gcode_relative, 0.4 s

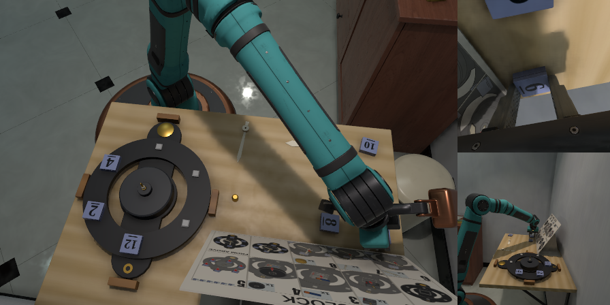R 335 -757 18, 41 -25 -88, 51 86 0, 39. Base. Camera -25 -801 741, 16 44 -88, 92 -40 -3

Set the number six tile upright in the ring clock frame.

G91 G1 X-11.6 Y13.2 Z22.5 A-0.3 B-0.1 C-1.0 S29.4
